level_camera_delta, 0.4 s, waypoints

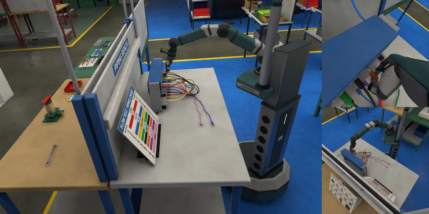R -19 800 1658, -14 82 -55, -14 53 83, 2, tips 19 34 106, 18 57 108, 7 46 62. Base. Camera 964, -5 55 83, 100 9 0

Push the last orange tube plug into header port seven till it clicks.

R499499502499501498498t501519489i504482487m500500500 B500500500
